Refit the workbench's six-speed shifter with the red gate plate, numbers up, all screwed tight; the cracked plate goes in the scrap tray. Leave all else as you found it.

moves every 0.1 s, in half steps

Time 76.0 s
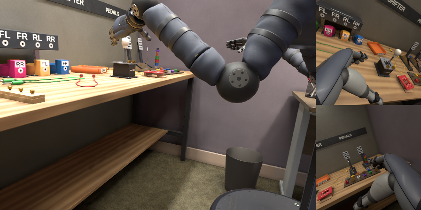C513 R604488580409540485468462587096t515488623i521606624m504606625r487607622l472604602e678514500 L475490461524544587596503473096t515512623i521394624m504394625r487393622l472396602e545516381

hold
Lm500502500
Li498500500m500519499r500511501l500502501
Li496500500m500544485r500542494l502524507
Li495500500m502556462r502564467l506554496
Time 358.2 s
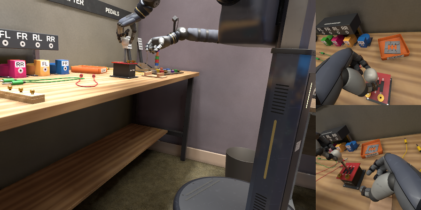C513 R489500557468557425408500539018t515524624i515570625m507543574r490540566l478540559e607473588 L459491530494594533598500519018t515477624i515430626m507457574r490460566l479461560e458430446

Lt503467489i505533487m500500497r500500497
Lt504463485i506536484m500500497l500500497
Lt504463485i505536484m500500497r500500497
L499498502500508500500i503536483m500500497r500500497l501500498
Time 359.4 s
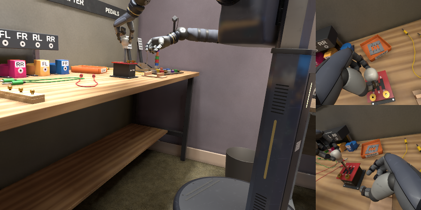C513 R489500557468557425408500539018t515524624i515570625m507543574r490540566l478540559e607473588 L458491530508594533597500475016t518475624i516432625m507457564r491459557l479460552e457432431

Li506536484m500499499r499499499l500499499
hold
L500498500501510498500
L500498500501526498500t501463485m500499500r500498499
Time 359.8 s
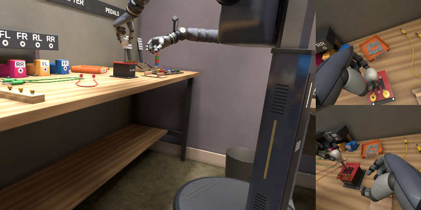C513 R489500557468557425408500539018t515524624i515570625m507543574r490540566l478540559e607473588 L458491530510594532595500469016t518475624i515432625m507456563r490458556l478459551e457432430

L499498502500536500500e503500471
L499498502500538500500
L499498502500540500500
L499498502500540500500t498463485
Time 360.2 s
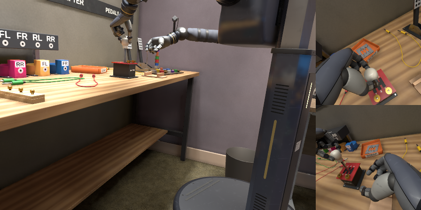C513 R489500557468557425408500539018t515524624i515570625m507543574r490540566l478540559e607473588 L458491530519594528583500444016t522475625i515433625m507455563r490457556l478459551e458433424

L501496503501530498500
L503496503501516498500t493463484
hold
hold
Lt491463484
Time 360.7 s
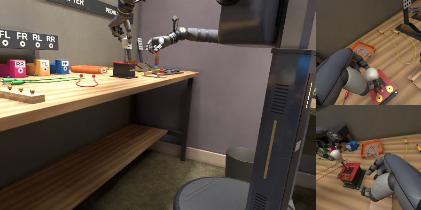C513 R489500557468557425408500539018t515524624i515570625m507543574r490540566l478540559e607473588 L458491530521594526577501437016t524475625i515433625m507455563r490457556l478459551e458434422

Lt495480494i503519494
Lt501500500i500501500
Lt500501500i500499500
Lt500502500i500497500
Lt500503500i500497500
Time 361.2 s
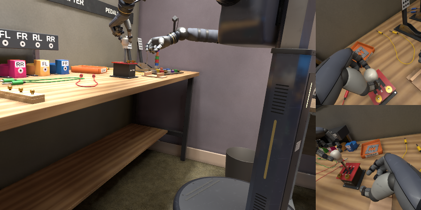C513 R489500557468557425408500539018t515524624i515570625m507543574r490540566l478540559e607473588 L458491530522594526576500436020t524478625i514430625m507455563r490457556l478459551e458434422

L501500498t498508500i500493500m500501503r500501502l500501502
R498500499 Lt495514500i501484500m500501507r500504503l500501504
Lt493512499i500487500m500502508r500501505l500501503
Lt494507499i500493500m500501507r500501503l501501505
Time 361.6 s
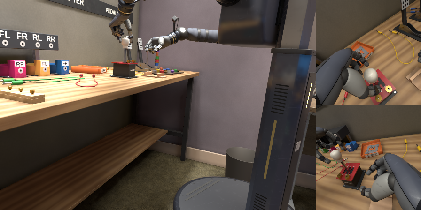C513 R489500557468557425408500539018t515524624i515570625m507543574r490540566l478540559e607473588 L458491530522594526576500435037t520489625i515417625m507456569r490460559l478460554e458434422

Li500499500m500500505r500499505
Lt498500500r500501505l501501504
Lr500501505l500500502
Lr500500502
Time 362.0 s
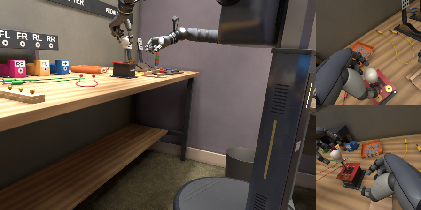C513 R489500557468557425408500539018t515524624i515570625m507543574r490540566l478540559e607473588 L458491530522594526576500436040t516491624i515416625m507456574r490460565l479461559e458434422

Lr500500501l500500501
L500490494
L499474485
R503498499 L500462477
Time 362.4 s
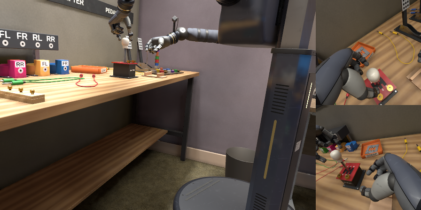C513 R489500557468557425408500539018t515524624i515570625m507543574r490540566l478540559e607473588 L458488529522594526576500436040t516491624i515416625m507456574r490460566l479461560e458433420

L501458470
L501464464503498497500e511492455
L502476456512492492500
L502490445520488488500
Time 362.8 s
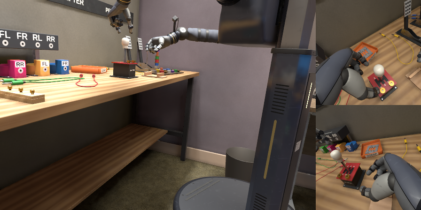C513 R489500557468557425408500539018t515524624i515570625m507543574r490540566l478540559e607473588 L459481519524591533579501439040t516491624i515416625m507456574r490460566l479461560e461433409

L503502437523486485500
L506508434524484483500
R500500500 L505510436526484482500
L505510436526484482500
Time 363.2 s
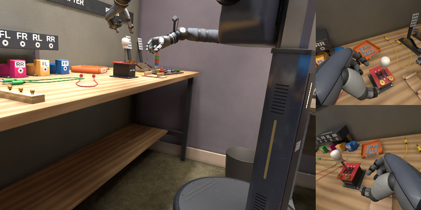C513 R489500557468557425408500539018t515524624i515570625m507543574r490540566l478540559e607473588 L460482507529581551585502448040t516491624i515416625m507456574r490460566l479461560e470443389

L505510436525484484500
L506510440523484485500
L506508446520486486500
L505506464515490489500
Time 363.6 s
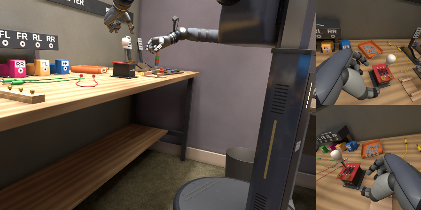C513 R489500557468557425408500539018t515524624i515570625m507543574r490540566l478540559e607473588 L461483495530567568591501459040t516491624i515416625m507456574r490460566l479461560e485451373

hold
hold
L499500502
hold
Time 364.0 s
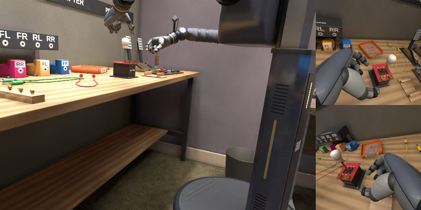C513 R489500557468557425408500539018t515524624i515570625m507543574r490540566l478540559e607473588 L462483493530564570592500461040t516491624i515416625m507456574r490460566l479461560e487452371

L501500498
hold
hold
hold
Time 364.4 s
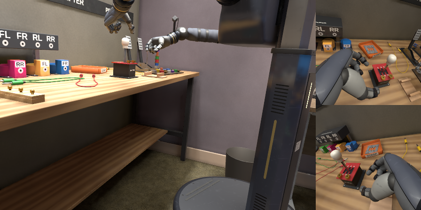C513 R489500557468557425408500539018t515524624i515570625m507543574r490540566l478540559e607473588 L462483493530565570592500461040t516491624i515416625m507456574r490460566l479461560e487452370

hold
hold
hold
hold
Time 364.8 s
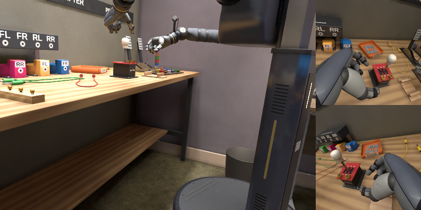C513 R489500557468557425408500539018t515524624i515570625m507543574r490540566l478540559e607473588 L462483493530565570592500461040t516491624i515416625m507456574r490460566l479461560e487452370

done
